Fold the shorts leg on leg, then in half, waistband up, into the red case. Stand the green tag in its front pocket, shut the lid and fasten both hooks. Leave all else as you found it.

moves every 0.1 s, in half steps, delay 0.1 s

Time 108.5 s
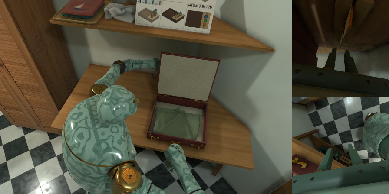C548 R550780368516599507414517451041e560720294 L564772532569571484523500597022e462716508

R500500500501500498500 L524518495
L525518493502500501496
L525518493
L522516494
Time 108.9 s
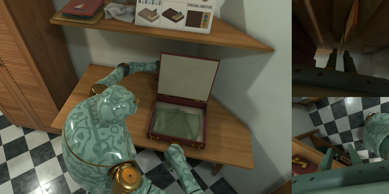C548 R550780368516598508414518451041e560720294 L569777531568571484523500597018e469718506

L514510496
hold
hold
hold
L498498499500500500496
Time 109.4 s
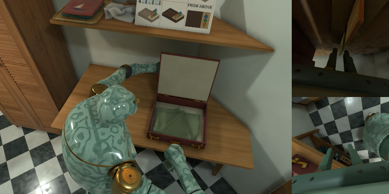C548 R550780368516598508414518451041e560720294 L571779531569571484523500597018e473720504

hold
L500498500500500500496
hold
L500500500500500500497
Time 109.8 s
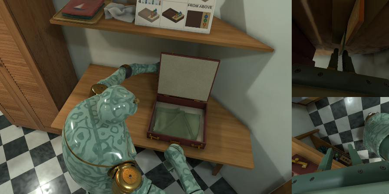C548 R550780368516598508414518451041e560720294 L571779531568571484523500597012e473720504

hold
L498498499500500500497
hold
hold
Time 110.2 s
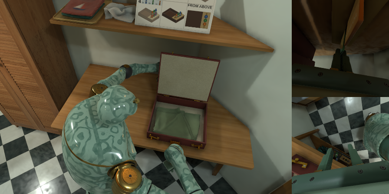C548 R550780368516598508414518451041e560720294 L571779531568571484523500597003e473720504

hold
L500500500500500500497
hold
hold
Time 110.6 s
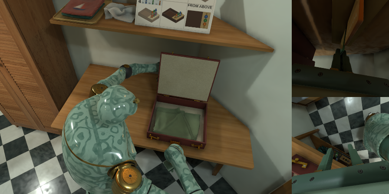C548 R550780368516598508414518451041e560720294 L571779531568571484522500597003e473720504

L498498499500500500506
hold
hold
hold
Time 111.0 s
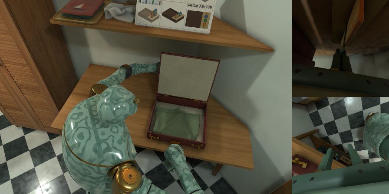C548 R550780368516598508414518451041e560720294 L571779531568571484522500597003e473720504

hold
L500492500
L500484500
L498480499
L498480499
L500480500
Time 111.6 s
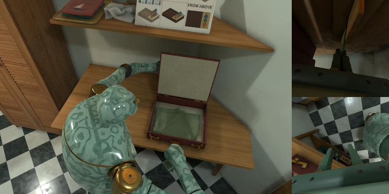C548 R550780368516598508414518451041e560720294 L571776531568571484522500597003e472719505

L500480500
L500480500
L498480499
L498480499
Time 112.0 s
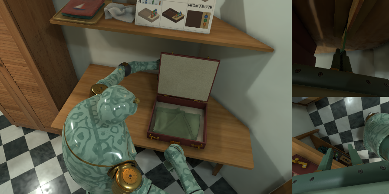C548 R550780368516598508414518451041e560720294 L571772531568571484522500597003e471717505

L500482500
L500488500
hold
hold
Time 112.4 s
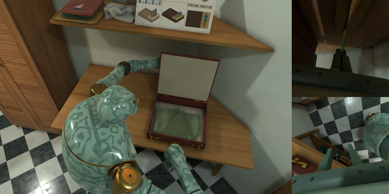C548 R550780368516598508414518451041e560720294 L571769531568571484522500597003e471715506

hold
L496476507
L490454513
L482450515
L477462512
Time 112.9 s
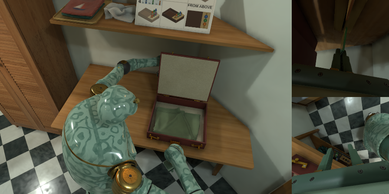C548 R550780368516598508414518451041e560720294 L570764532568571484522500597003e469713507

L468474512e468480512
L459484511
L445488512
R498498499 L433490513
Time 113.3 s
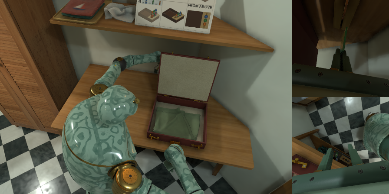C548 R550780368516598508414518451041e560720294 L563758535569571485522500597003e459709510

L423492514498500499500
L419494517
L419494517
L421494518
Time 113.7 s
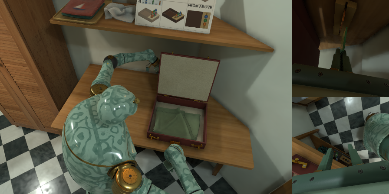C548 R550780368516598508414518451041e560720294 L546756539569571485522500598003e444707512

L427492516
L434492511
L439492498
L440490484
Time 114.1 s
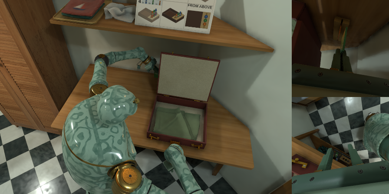C548 R550780368516598508414518451041e560720294 L532755542569571484522500598003e434705511

L437490465
L437488449
L447490436
L460494429
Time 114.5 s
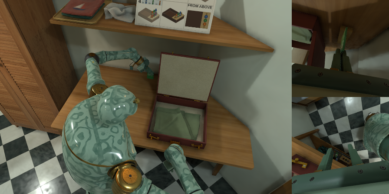C548 R550780368516598508414518451041e560720294 L519753535569571485522500598003e419700507

L474498423e454486479
L486498419e464492482
L495498415
L500498410
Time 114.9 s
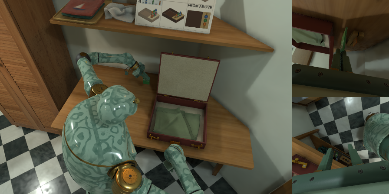C548 R550780368516598508414518451041e560720294 L513752519569571485522500598003e408697503

L505500413
L509498427
L506498457
L502498485
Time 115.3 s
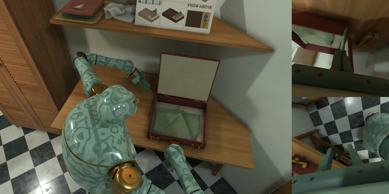C548 R550780368516598508414518451041e560720294 L514752501569571485522500598003e406694501

hold
hold
L513500477
L530500455
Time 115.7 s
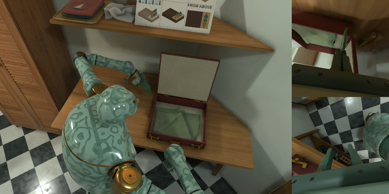C548 R550780368516598508414518451041e560720294 L514752499569571484522500598003e407694502

L546500448
L555498451
L561500452
L569500451
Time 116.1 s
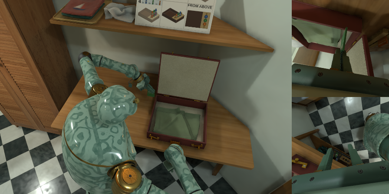C548 R550780368516598508414518451041e560720294 L523752489569571484522500597003e415697506

L571498451
L570498450
L565498449
L558498446
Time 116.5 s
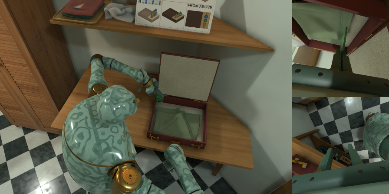C548 R550780368516598508414518451041e560720294 L538753478569571484522501597003e432706511

L554498436e584524501
L551498430
L549500422
L545500415
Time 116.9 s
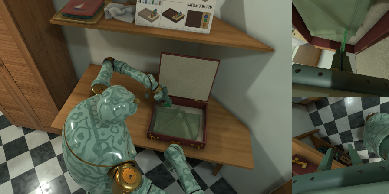C548 R550780368516598507414518451041e560720294 L551753465569571484522500597003e450712511

L541498415
L534498416
L521498422
L510498430
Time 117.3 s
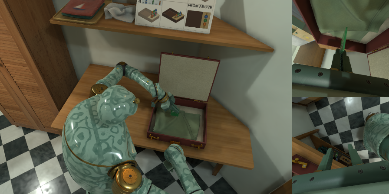C548 R550780368516598508414518451041e560720294 L560753447569571484522501598003e470718506

L500500436
L492500441
L489502446
L487502446
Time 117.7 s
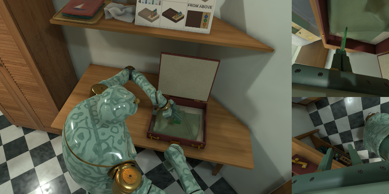C548 R550780368516598508414518451041e560720294 L561753432569571484522501598003e481721500

L487504449e534506476
L489506450e535504474
L490506453
L489506455
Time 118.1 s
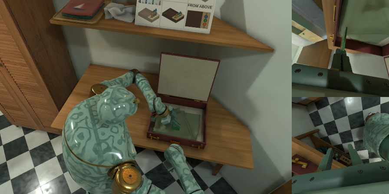C548 R550780368516598508414518451041e560720294 L558754420569571484522501598003e490723493

L490506457
L491508463
L495504476
L498500492
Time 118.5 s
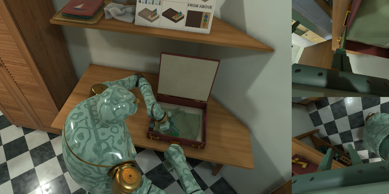C548 R550780368516598508414518451041e560720294 L556756411569571484522501598003e495726488

hold
hold
L505504503502500501500
L513510505
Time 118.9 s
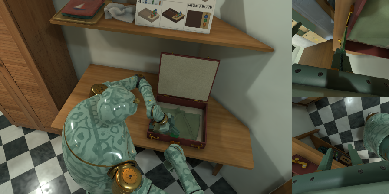C548 R550780368516598508414518451041e560720294 L556756411569571484522501598003e495726488

L513512505501498498500
L510512503
L503514502
L500516500
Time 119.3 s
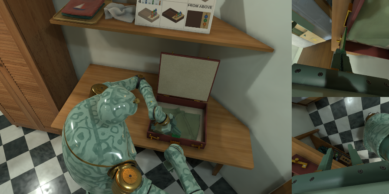C548 R550780368516598508414518451041e560720294 L559759412569571485521500598003e495727488

L500516500
L502518501
L500520500
L499520502
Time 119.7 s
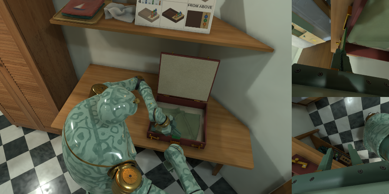C548 R550780368516598508414518451041e560720294 L559763412569571485521500598003e494729487

L499520502
L498520499
L498512499
hold
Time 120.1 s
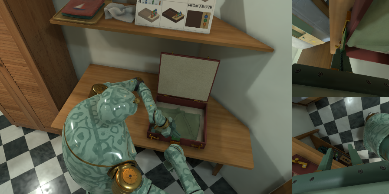C548 R550780368516598508414518451041e560720294 L559767412569571485521500598003e493732487

L499500502
hold
L500500500
L500502500
L502504501
L501504503
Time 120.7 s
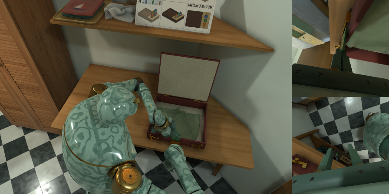C548 R550780368516598508414518451041e560720294 L559768412569571485521500598003e492733487

L501504503
L500504500
L498506499
L498506499
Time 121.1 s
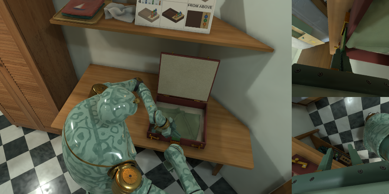C548 R550780368516598508414518451041e560720294 L560769413569571485521500598003e492733487

L498506499
L498506499
L500504500
L500502500
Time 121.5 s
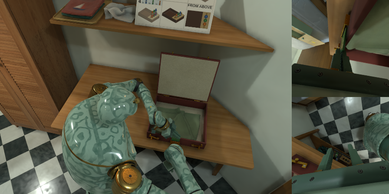C548 R550780368516598508414518451041e560720294 L560771413569571485521500598003e491734487

hold
hold
hold
L498500499
L498502499
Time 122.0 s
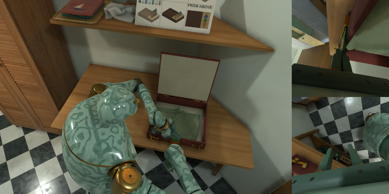C548 R550780368516598508414518451041e560720294 L560771413569571485521500598003e491734487

L500504500
L500504500
L498504499
hold
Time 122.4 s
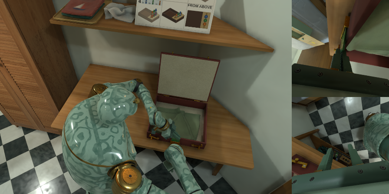C548 R550780368516598508414518451041e560720294 L560772413569571485521500598003e491735487

hold
L500500500
hold
hold
L497500501500500500510
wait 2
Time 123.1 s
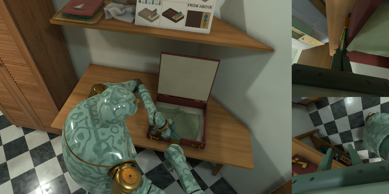C548 R550780368516598508414518451041e560720294 L559772413569571485521500598013e491735487

L500498500
L500498500500498500506
L498494499
L496488500500500500505e505488503
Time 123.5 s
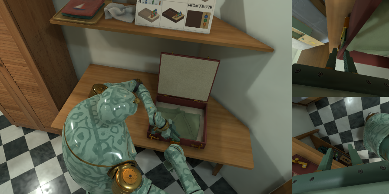C548 R550780368516598508414518451041e560720294 L560772413569571486521500598019e491735487

L493478501
L492470502500500500506
L489464503
L487460502
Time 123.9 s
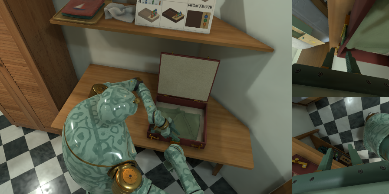C548 R550780368516598508414518451041e560720294 L558768413569571485521500598030e492732488

L490472501
hold
hold
hold
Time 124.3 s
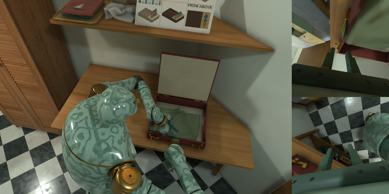C548 R550780368516598508414518451041e560720294 L556763413569571485521500598030e492730489

R500496500 L500494500
R498484499e498476499 L500482500e491504492
R498468499e494456499 L499468497e480500486
R498454499e491446500 L497456498501500498500e477488485
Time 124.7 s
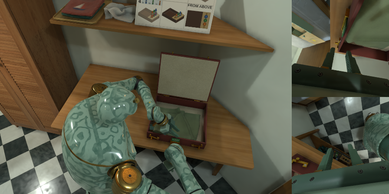C548 R550778368516598508414518451041e560718294 L557760413569571486521500598030e492730488

R498446499e491442500 L497446498e480480486
R500446500e492444498 L498446499e485476487
R499452502e491450500 L500454500e485472489
R497458501e491454500 L500460500e485472489
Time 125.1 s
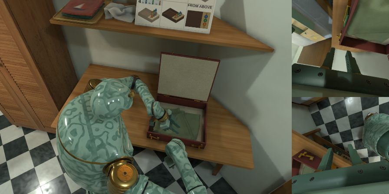C548 R550766368516598508414518451041e558706293 L556749413570570486521499598030e487726485

R498462499e489456499 L500462500e485472489
R500460500e490456497 L500460500e485472489
R500460500e491454500 L498460499e485470489
R500460500e491454500 L500460500e485472489
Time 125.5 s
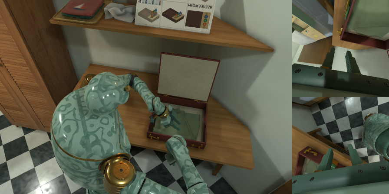C548 R550757368516598508414518451041e556696293 L556740413570570486521499598030e484720483

R498462499e491456500 L500462500e486476488
R498468499e491460500 L500466500e485480487
R500480500e493472501 L500480500e483490486
L500494500499500502500e488502489
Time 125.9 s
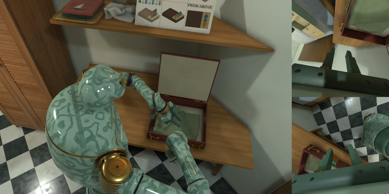C548 R550750368516598508414518451041e554686293 L557733413570570486521499598030e481714481

hold
L500498500500500500500
hold
L498498499
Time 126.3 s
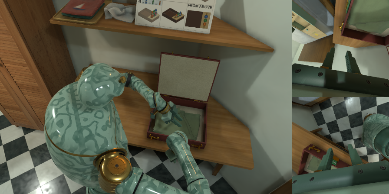C548 R550750368516598508414518451041e554685293 L557733413569571486521500598030e480714479

L500498509504498497500
L505498535512492491500
L510498556520486486503
L508496564523484483500
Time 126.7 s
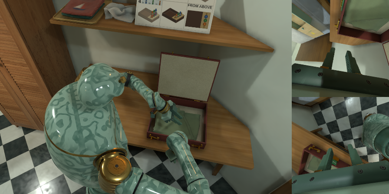C548 R550750368516598508414518451041e554685293 L558733418573568493517493598030e479714480

L505494560525484484500
L503492559525484484500
L503492559525484484500
L501492560527486485500
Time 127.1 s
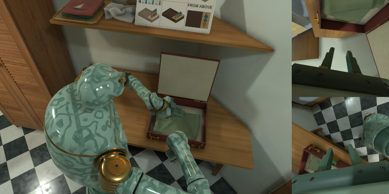C548 R550750368516598508414518451041e554685293 L559731432580559513503474596033e475715482

L497492558528488486503e486496513
L496492555528488486500e488494514
L496490555528488486500
L495490554530488487500
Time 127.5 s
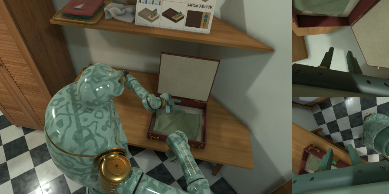C548 R550750368516598508414518451041e554685293 L559730446583543534489452587036e470714486

L493490553532488488500
L489488551531490490500
L487486552531490490504
L481484554531492490500e482486520
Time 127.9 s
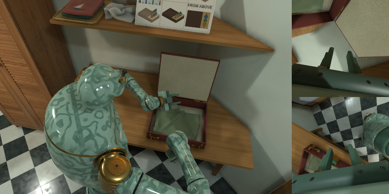C548 R550750368516598508414518451041e554685293 L557728456583529548479437575036e468714487

L477482553533492491500e477482524
L473478552533492491500e474484522
L470478550534492492500e471484523
L467476550533494494500
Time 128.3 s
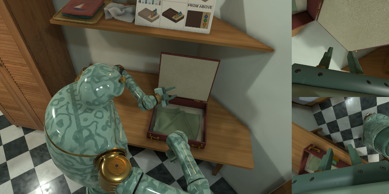C548 R550750368516598508414518451041e554684293 L552724468581510557470423556040e463711492

L467476550533494494504
L465478549535494495500
L465478547534494496500
L464480544534496496500
